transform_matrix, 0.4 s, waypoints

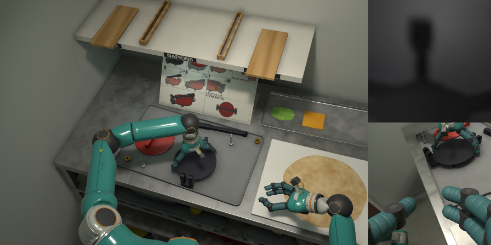R 457 -68 194, -15 87 -47, 97 5 -23, 28, tips 0 -23 145, 12 22 147, -12 22 147. L 504 283 19, -2 -1 -100, -92 38 1, 126, tips 0 89 136, 12 -92 134, -12 -89 136. Base. Camera -139 -324 1374, 45 44 -78, 63 -77 -7
right matrix: 0.176 0.973 -0.150 0.457 0.489 0.046 0.871 -0.068 0.854 -0.226 -0.468 0.194; gripper: 0.028; thumb: 0.000 -0.023 0.145; index: 0.012 0.022 0.147; middle: -0.012 0.022 0.147
left matrix: -0.382 -0.924 -0.016 0.504 -0.924 0.382 -0.013 0.283 0.018 0.010 -1.000 0.019; gripper: 0.126; thumb: 0.000 0.089 0.136; index: 0.012 -0.092 0.134; middle: -0.012 -0.089 0.136
base: 0.000 0.000 0.000

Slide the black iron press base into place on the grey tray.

right matrix: 0.176 0.973 -0.150 0.457 0.490 0.046 0.871 -0.068 0.854 -0.226 -0.468 0.194; thumb: 0.000 -0.023 0.144
left matrix: -0.386 -0.922 -0.007 0.504 -0.922 0.386 -0.016 0.300 0.018 0.000 -1.000 0.017; thumb: 0.000 0.069 0.145; index: 0.012 -0.077 0.142; middle: -0.012 -0.076 0.143
